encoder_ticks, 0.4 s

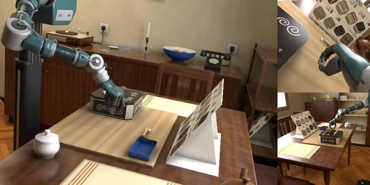R joints 43 53 -70 97 35 -45 44, 554 -195 844, 0 0 -100, 98 22 0, 17, tips 14 29 124, 24 61 126, 6 60 125, -10 43 56, -22 42 51. Torso joints 787. Base. Camera 1134 -1366 1321, -36 89 -28, 90 41 13
2542,2650,1250,3151,2443,1534,2547,17,14,29,124,24,61,126,6,60,125,-10,43,56,-22,42,51,787,0,0,2048

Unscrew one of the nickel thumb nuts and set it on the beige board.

2500,2606,1243,3074,2379,1583,2585,2,15,35,123,23,57,125,6,57,124,-11,44,55,-22,42,51,786,0,0,2048
